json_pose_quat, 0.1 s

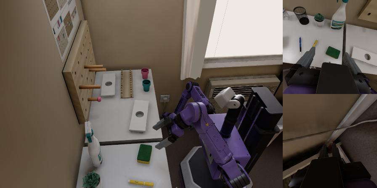R 335 -616 167, 55 -56 -62, -50 37 -78, 18. L 490 185 953, 71 0 -71, 0 -100 0, 94. Base. Camera 586 750 1723, -4 -74 -67, -100 6 -2
{"right": {"position": [0.335, -0.616, 0.167], "rotation": [0.146, -0.381, 0.815, -0.412], "gripper": 0.018}, "left": {"position": [0.490, 0.185, 0.953], "rotation": [0.000, -0.923, 0.001, -0.384], "gripper": 0.094}, "base": [0.000, 0.000, 0.000]}

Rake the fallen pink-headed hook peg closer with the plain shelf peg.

{"right": {"position": [0.337, -0.613, 0.171], "rotation": [0.146, -0.383, 0.815, -0.410], "gripper": 0.000}, "left": {"position": [0.491, 0.184, 0.953]}, "base": [0.000, 0.000, -0.001]}
